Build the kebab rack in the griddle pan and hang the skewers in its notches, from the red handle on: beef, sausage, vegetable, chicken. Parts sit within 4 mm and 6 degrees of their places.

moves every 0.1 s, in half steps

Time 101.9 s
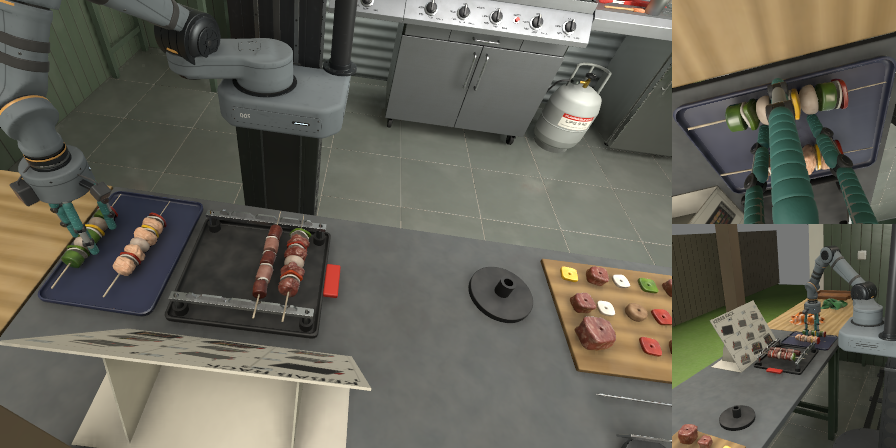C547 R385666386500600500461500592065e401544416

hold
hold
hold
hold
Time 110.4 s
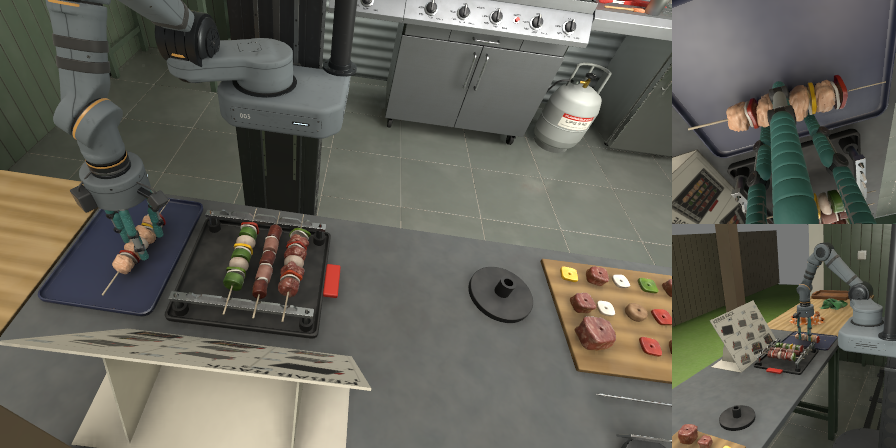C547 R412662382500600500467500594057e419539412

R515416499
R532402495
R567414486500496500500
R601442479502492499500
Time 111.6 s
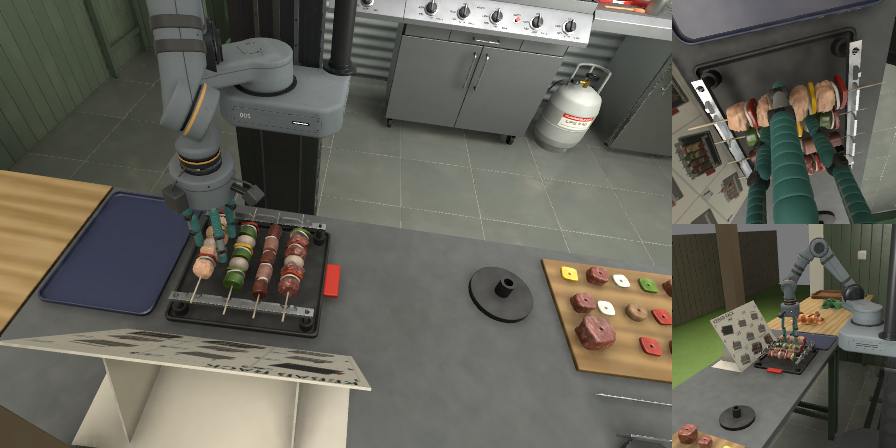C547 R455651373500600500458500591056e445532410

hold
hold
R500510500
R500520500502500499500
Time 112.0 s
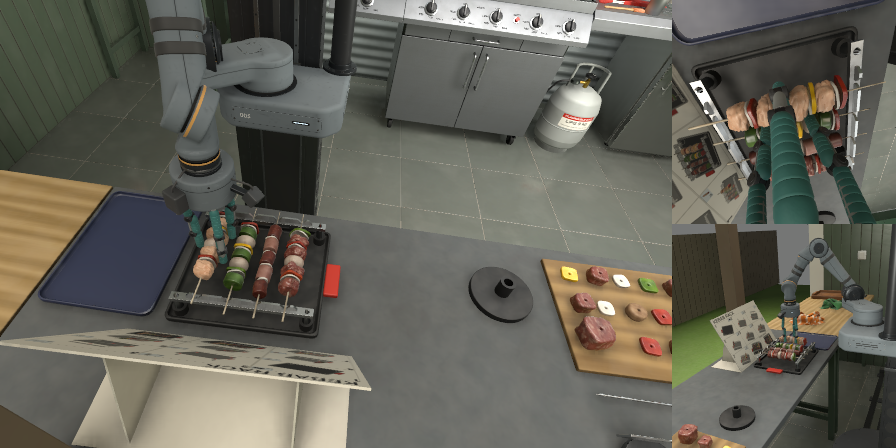C547 R455652373500600500458500591056e445532410

R500522500
R499518498
R498516501
R500514500
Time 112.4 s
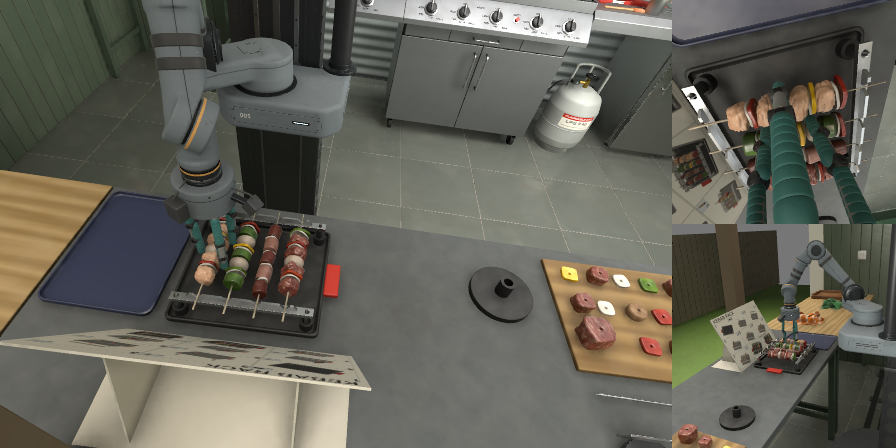C547 R455656373500600501458500591056e445535407

R500508500
R500502500
hold
hold
R500502500500500500510
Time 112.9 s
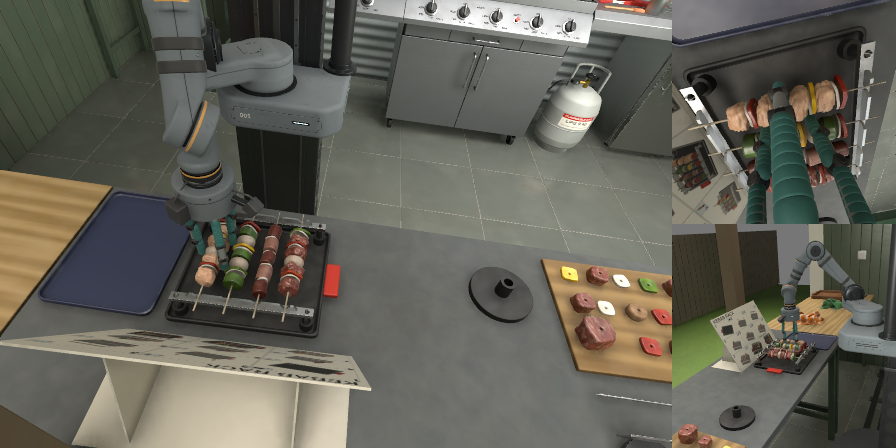C547 R455657373500600501458499591056e446535406

R500502500500500500507
R500500500
hold
hold
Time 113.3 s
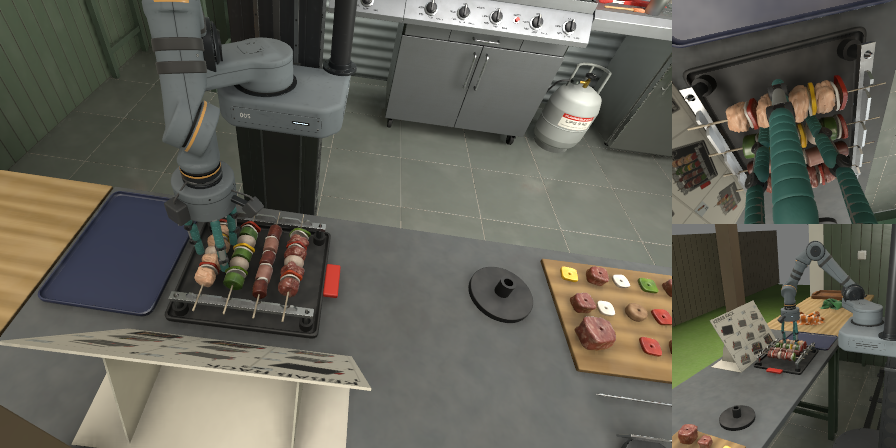C547 R455657373500600501458499591063e446535406

hold
R500486500
R500460500
R503432501
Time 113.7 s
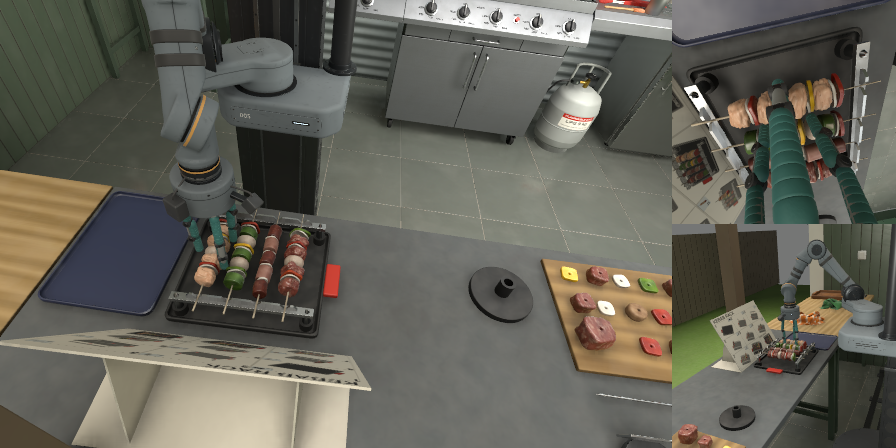C547 R455653373500600501458500591064e445533408

R505414503
R511404507
R521402512
R534402518
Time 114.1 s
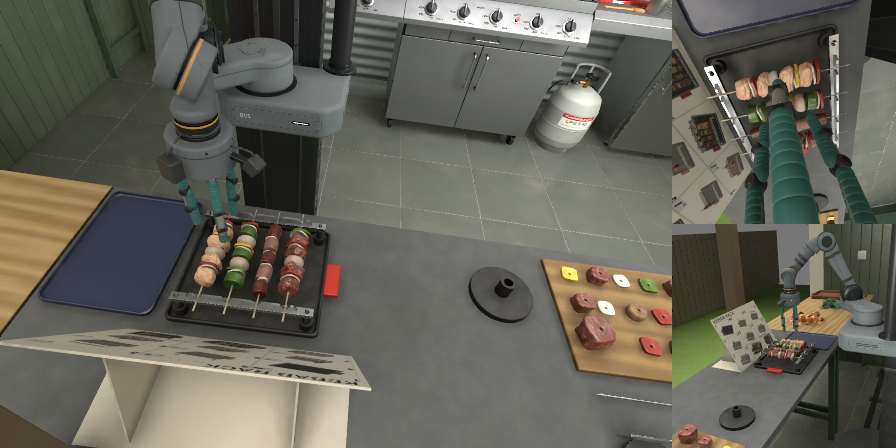C547 R457633375501600500458500591064e444524421

R547404526
R554406530
R560408533
R560410535
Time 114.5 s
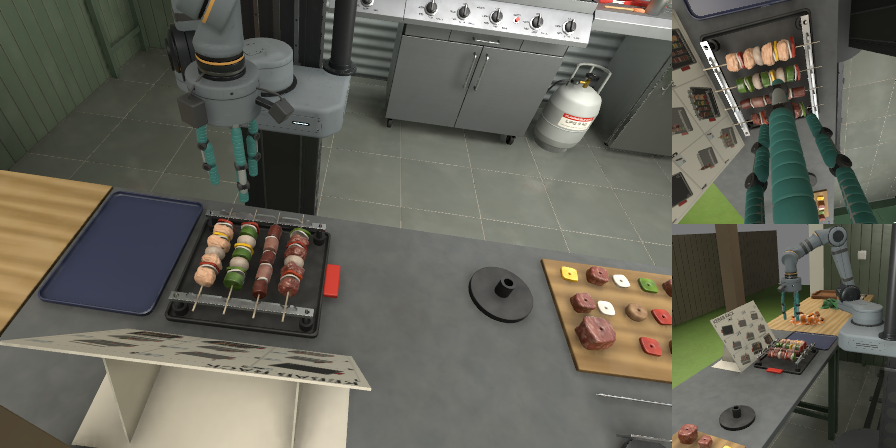C547 R468612381501600500458501591064e445519432

R560412535
R552424529
R539444521
R523468513
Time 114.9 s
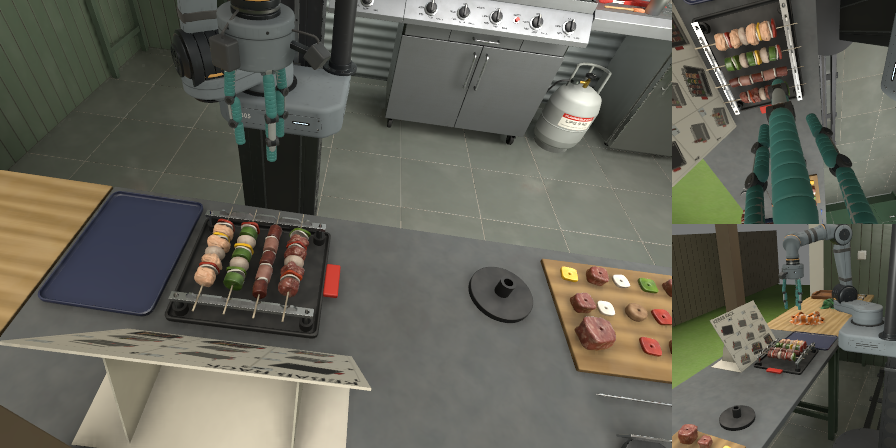C547 R479596387501600500458500591064e446518436

R510486505
hold
hold
hold
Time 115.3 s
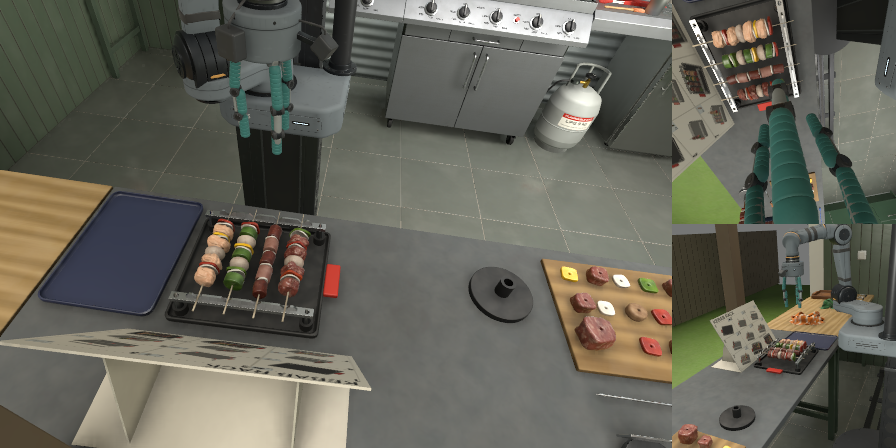C547 R480594388500600501458500591064e447518436

hold
hold
hold
hold
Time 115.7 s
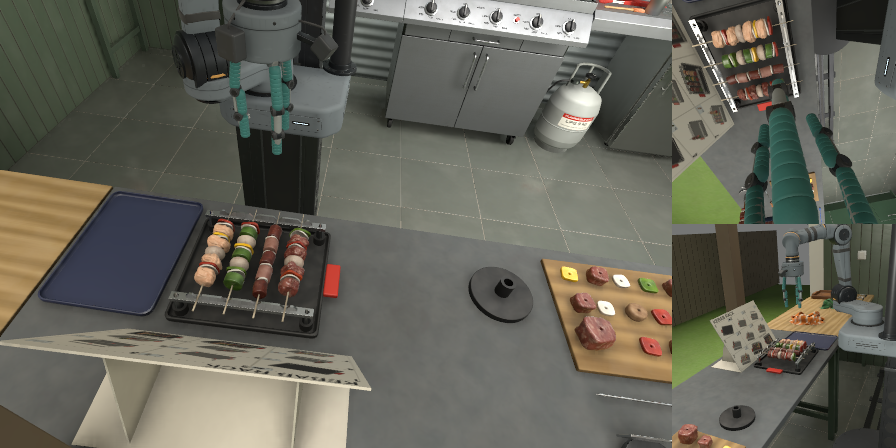C547 R480594388500600501458499591064e447518436

hold
hold
hold
hold
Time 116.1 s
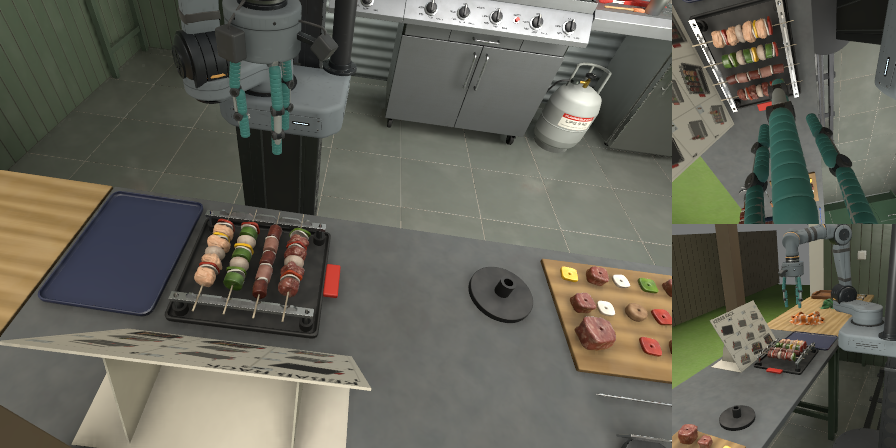C547 R480594388500600501458499591064e447518436

done
